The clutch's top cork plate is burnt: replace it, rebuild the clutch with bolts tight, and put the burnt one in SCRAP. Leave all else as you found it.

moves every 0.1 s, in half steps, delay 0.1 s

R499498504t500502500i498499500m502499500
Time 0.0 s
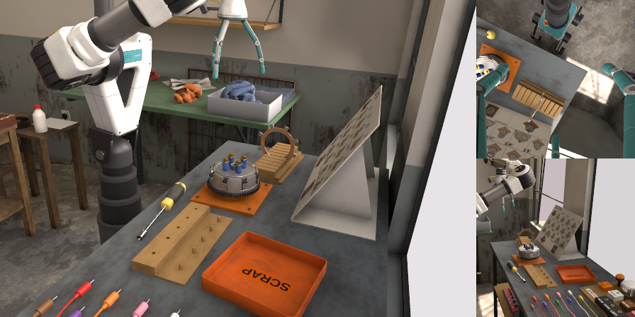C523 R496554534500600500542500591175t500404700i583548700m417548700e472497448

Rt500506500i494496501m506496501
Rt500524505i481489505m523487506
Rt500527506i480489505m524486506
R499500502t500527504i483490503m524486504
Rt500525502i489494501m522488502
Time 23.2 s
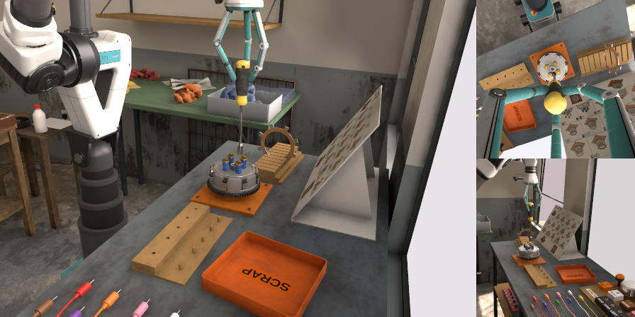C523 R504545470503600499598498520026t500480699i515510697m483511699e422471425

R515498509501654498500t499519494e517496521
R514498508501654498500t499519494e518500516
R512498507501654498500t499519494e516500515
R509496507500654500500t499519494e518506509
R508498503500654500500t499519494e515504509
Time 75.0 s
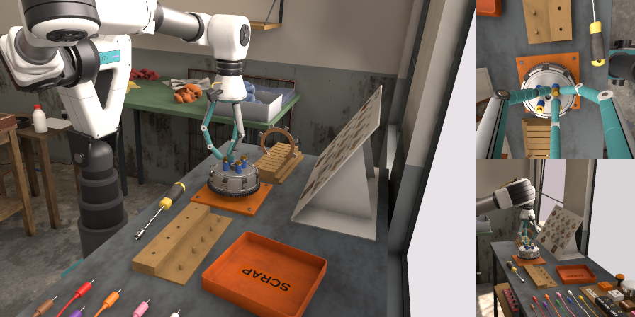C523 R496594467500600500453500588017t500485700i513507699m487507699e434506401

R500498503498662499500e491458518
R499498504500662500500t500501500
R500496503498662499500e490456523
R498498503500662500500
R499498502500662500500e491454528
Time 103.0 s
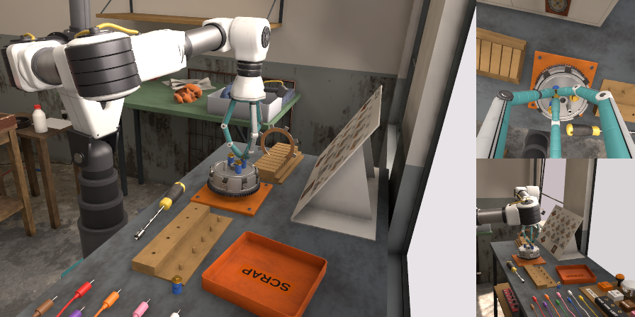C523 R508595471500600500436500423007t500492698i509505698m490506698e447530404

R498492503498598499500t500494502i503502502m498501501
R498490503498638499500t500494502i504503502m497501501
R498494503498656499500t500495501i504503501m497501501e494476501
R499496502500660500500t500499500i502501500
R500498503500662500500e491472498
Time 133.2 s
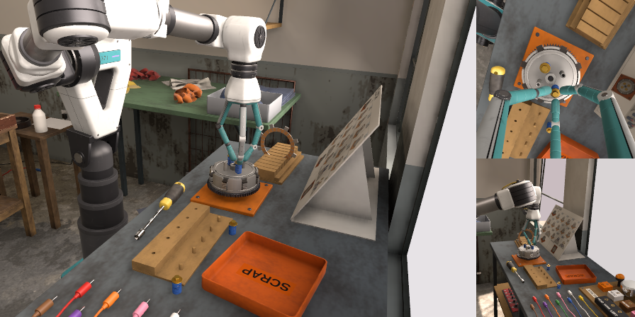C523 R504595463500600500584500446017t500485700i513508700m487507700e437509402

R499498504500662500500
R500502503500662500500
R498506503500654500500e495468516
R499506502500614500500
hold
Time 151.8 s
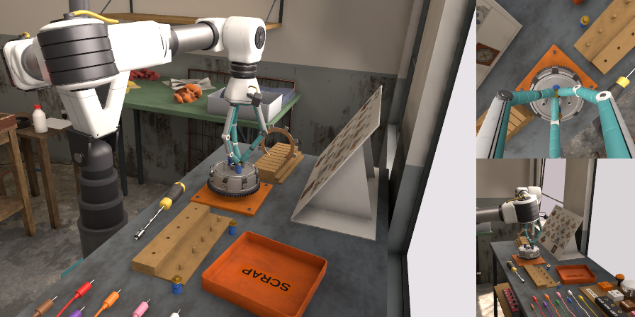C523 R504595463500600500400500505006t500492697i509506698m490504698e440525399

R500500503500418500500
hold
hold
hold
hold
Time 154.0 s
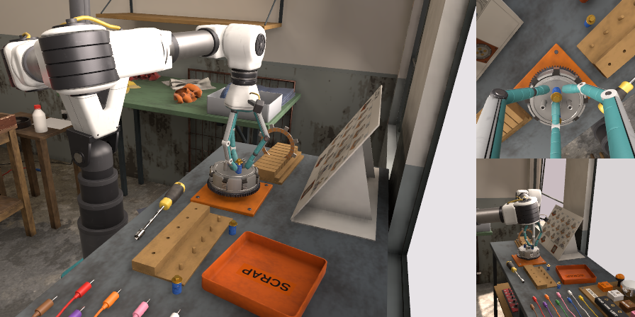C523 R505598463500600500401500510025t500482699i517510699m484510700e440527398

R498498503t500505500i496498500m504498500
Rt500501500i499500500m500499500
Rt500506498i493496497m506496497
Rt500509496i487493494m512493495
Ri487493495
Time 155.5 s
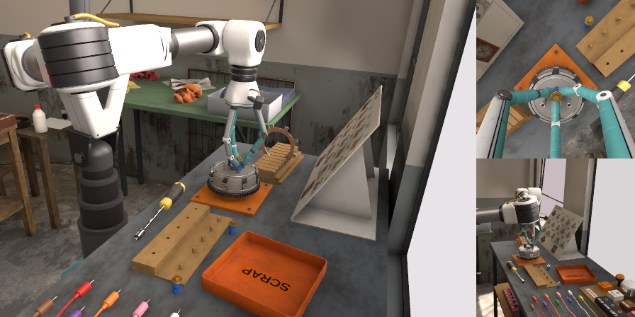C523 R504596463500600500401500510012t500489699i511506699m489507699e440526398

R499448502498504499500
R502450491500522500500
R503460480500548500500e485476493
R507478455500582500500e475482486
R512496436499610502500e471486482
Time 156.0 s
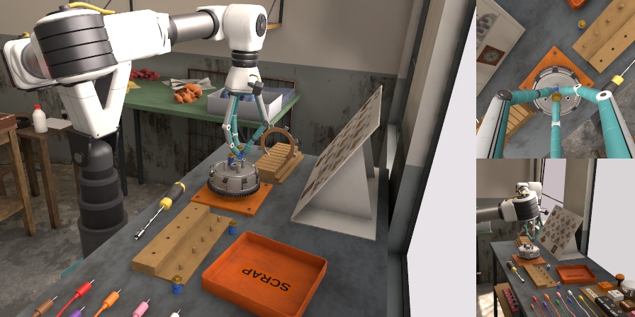C523 R505588462500600500402500520012t500489698i511506699m489507699e439522399

R513520424499630502500e467502477
R515540425500638500500e470506477
R514556430498640499500t500509497i486492495m513493495
R514562433498642499500t500510497i484491494m515492494
R512564436498642499500t500512496i483490493m517491493e479522481
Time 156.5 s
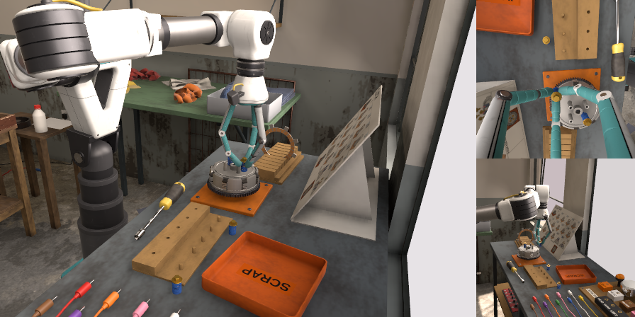C523 R508592448500600500450500587012t500489698i511506699m489507699e433521395

R512564436498642499500e479522481
R512564436498642499500e482522484
R512564436500638500500e484524485
R510556445500620500500
R509542456498594499500
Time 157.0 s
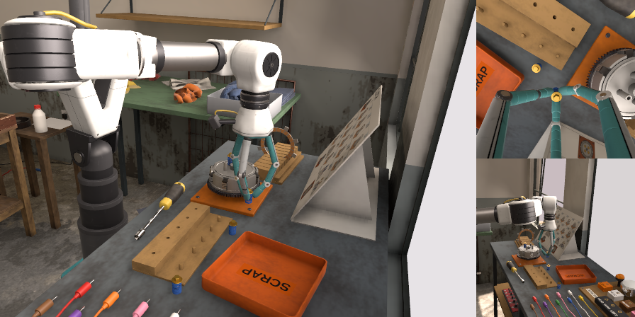C523 R510606435500600500544500590011t500489698i511506699m489507699e430525391

R501538476498558499500
R501534488498530499500t500507498i487494495m511494496
R500524497
hold
hold
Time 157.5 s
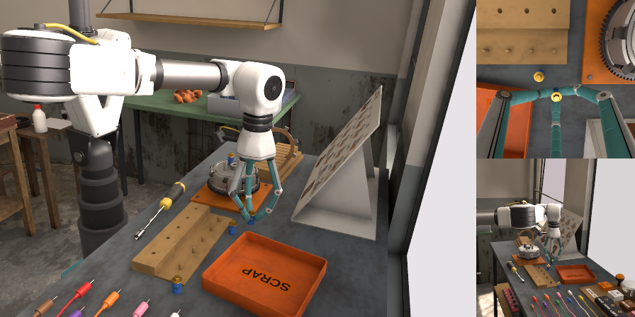C523 R512614428500600500578500563011t500489699i511506699m489507699e429529390

hold
R499504504
R499510504
R499516504
R500518503
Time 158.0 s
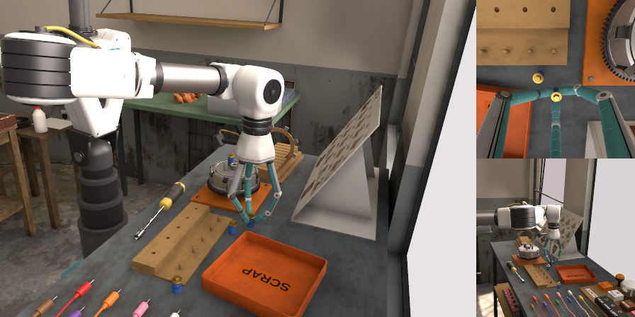C523 R511616429500600499578500563012t500489699i511506699m489507699e429529390

hold
hold
hold
hold
Rt500504499i494497498m506497498
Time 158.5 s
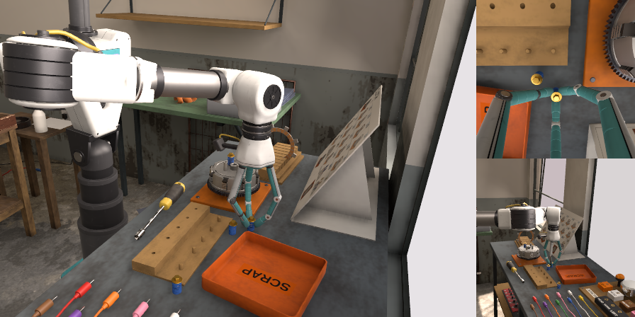C523 R512618429500600499578500563012t500489699i511506699m489507699e429531390

Rt500501500i500500501m500500501
Rt500499500i501500500m499501500
Rt500498500i501501500m499501500
Rt500498500i501501499m499501499
Rt500497500i502501500m498501500
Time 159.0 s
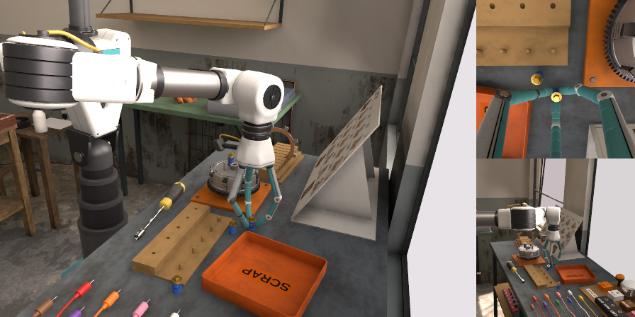C523 R512618429500600500578500563016t500487699i512507700m487508699e429531390

Rt500495500i504502500m496502500
Rt500495500i504502500m497501500
hold
Rm499500500
R498494503t500499500
R498486503
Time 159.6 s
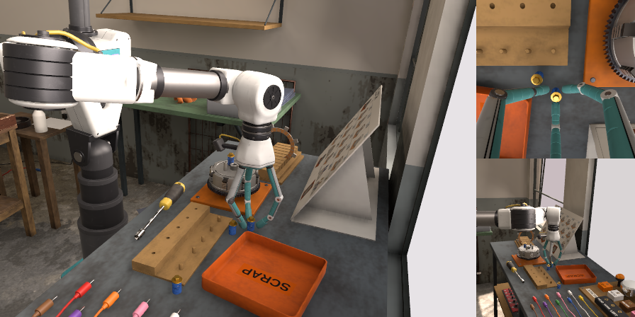C523 R512618429500600500578500563026t500481699i517510699m483510699e429531390

R498472503
R500454503
R497446510500512500500e498472503
R494446524500534500500e501470506
R489448544502566501500
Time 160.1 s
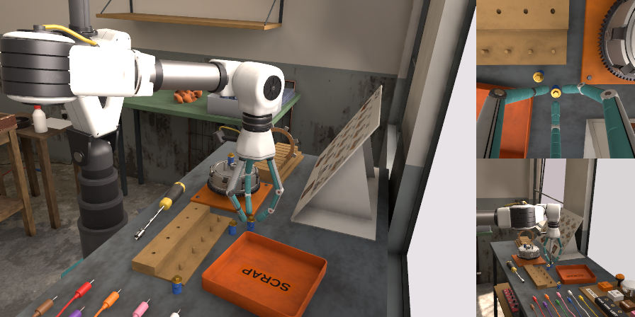C523 R512612429500600500578500562027t500480699i517510699m483510699e429528390

R484442563500598500500e509460515
R479432580500624500500e508448519
R477428588500636500500e512442524
R476428593500642500500e515440529
R476434593502644501500e511436531
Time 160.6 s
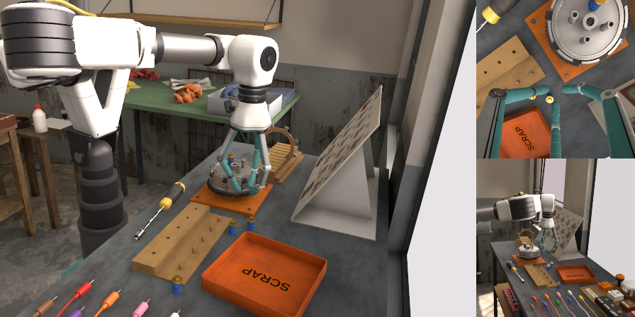C523 R508600440500600500600500502027t500480699i517510699m483510699e430519393

R475444597502644501500
R473458603500644500500
R471474609500644500500e523442546
R472488612500644500500e527440554
R473500600501634498500
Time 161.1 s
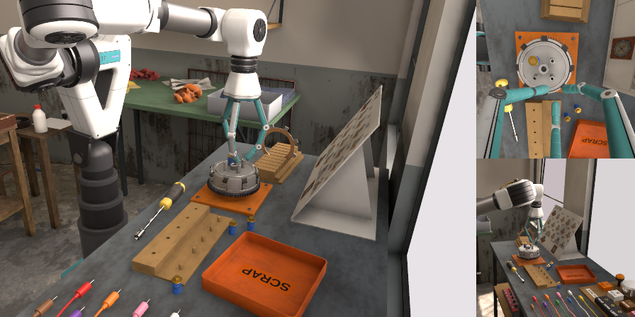C523 R503590460500600500557500418027t500480699i517510699m483510699e434506401

R478514581500612500500
R485524552500580500500
R492526527502546501500
R496520512
R496512505
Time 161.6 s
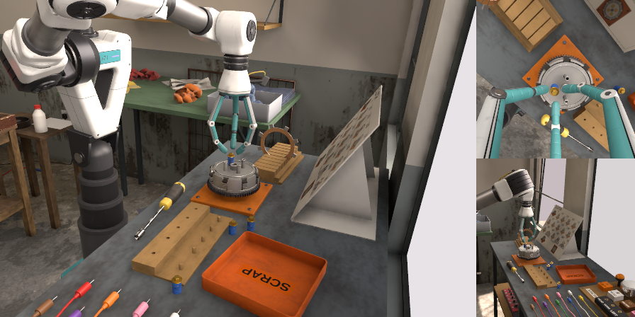C523 R499593475500600499489499401027t500480699i517510699m483510699e439499410

hold
hold
hold
R499502502t500502500i498499500m502499500
R500506500t500508500i493496500m507496500
Rt500501500i499499500m501499500
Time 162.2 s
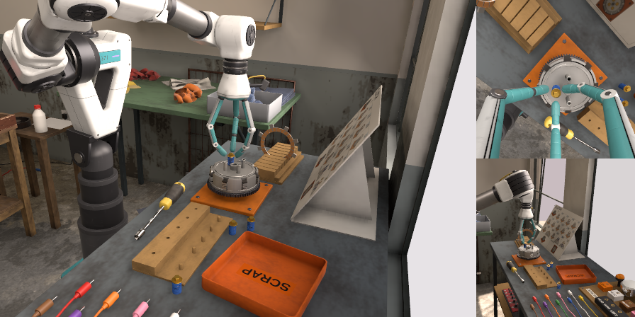C523 R499595475500600500486500401026t500481699i517510699m483510699e439500410

R500504503t500505499i493496498m506496498
Rt500502500i498499500m501499500
Rt500503501i497498501m503499501
Rt500499500i500500501m500500501
R499500502498492499500t500504498i493496497m507496497
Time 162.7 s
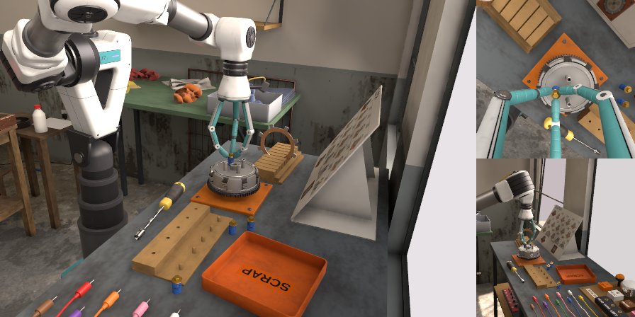C523 R499596475500600500486500401014t500487700i511506700m488507700e439500410

R499500502498450499500t500505497i492496496m508496496
R500500503500402500500i493496497e502526484
R500500503500362500500t500504499i494497498m507497498
R500500503500346500500t500504499i493495497m509497497
R499500504500338500500t500506499i492494497m510496497e504544478
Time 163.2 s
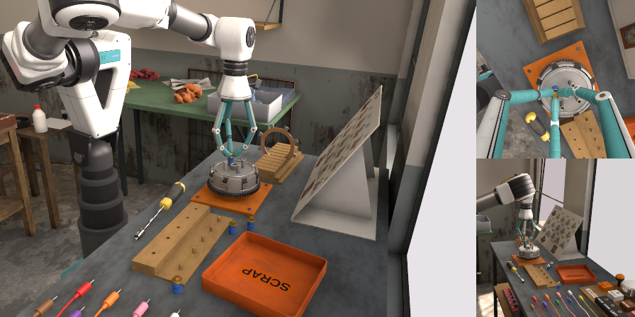C523 R499596475500600500536500407007t500490697i507505698m489504698e440503408

R499500502500338500500t500507498i491494496m512496496
R499500502500338500500t500508498i489493496m513495496
R499500502500338500500t500508497i488492495m514494495e503542482
R499500502500338500500t500509497i487492494m515494494
R500500503500338500500e506536489
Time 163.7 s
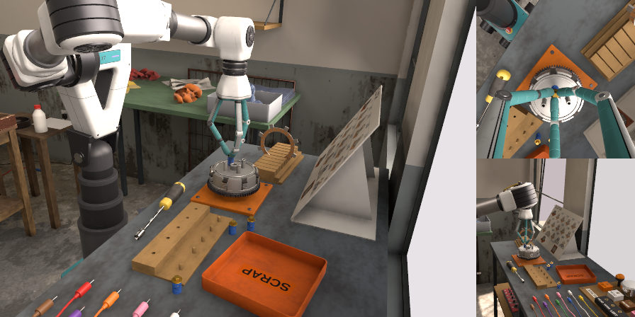C523 R499596475500600500600500492007t500490697i508505698m490503698e441511405

R500500503500338500500
R502500501498338499500e505532491
R502500501498338499500
R502500501498338499500
R502500501498338499500e503530492
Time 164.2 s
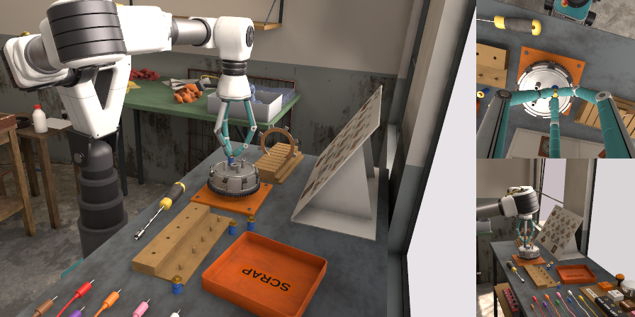C523 R499595475500600501551499586007t500490697i508505698m490503698e442518403

R502500501498338499500
R502500501498338499500
R503500502497338500500e507528498
R503500502500338500500
R502500504500338500500
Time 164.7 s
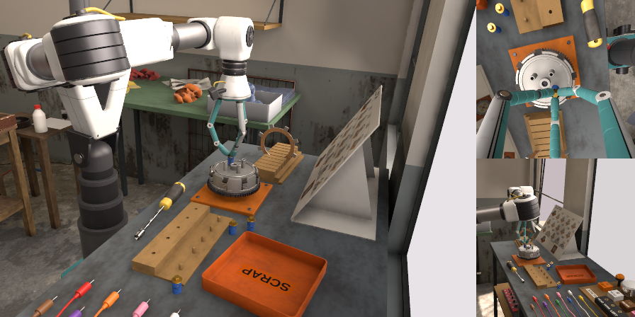C523 R499595475500600500445500583007t500491697i508505698m491504698e443524402

R502500504500336500500e502530494
R502500504498336499500
R502500504498338499500e501522496
R502500504498338499500
R502500504500338500500
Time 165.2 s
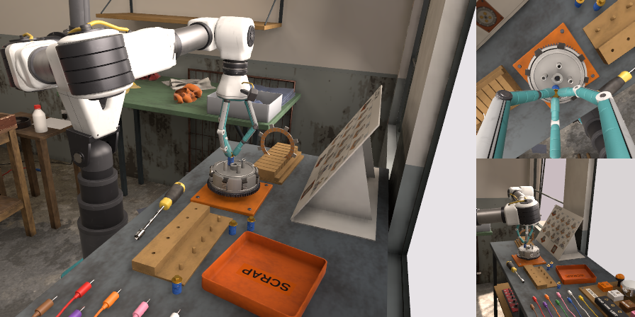C523 R499595474500600500401500486007t500491697i508506698m490505698e445529402

R499500504500346500500e498522493
R499500504500388500500
R499500504501436498500
hold
hold
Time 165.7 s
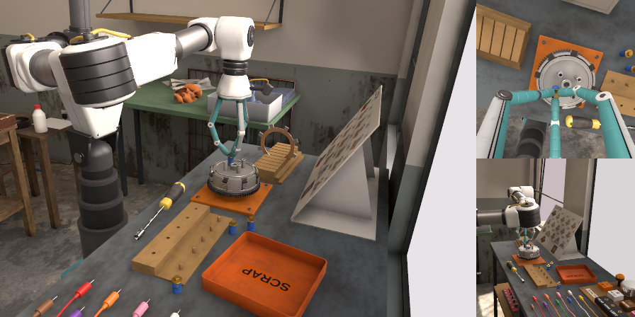C523 R499595475500600500442500418007t500492697i508506698m490505698e445532402

R499500504500498500500
hold
hold
R500498503t500507498i488492495m513493495
R500496503500510500500t500502500i495495498m507497498
R499494504500550500500t500496502i502500501m500501501
